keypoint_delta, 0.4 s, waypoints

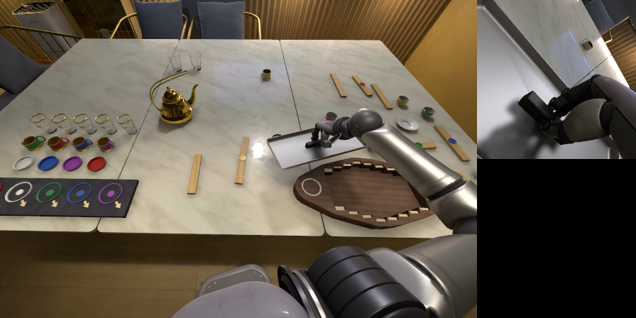R 276 507 426, 0 100 0, -26 0 96, 9, tips 12 30 105, 18 51 107, 3 52 108, -8 34 55. Base. Head -15 55. Camera 674, 0 82 57, 100 0 0

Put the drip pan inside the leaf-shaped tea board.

R499498498498500510503500493t500517494i499492498m500491496r500500500 B473443386
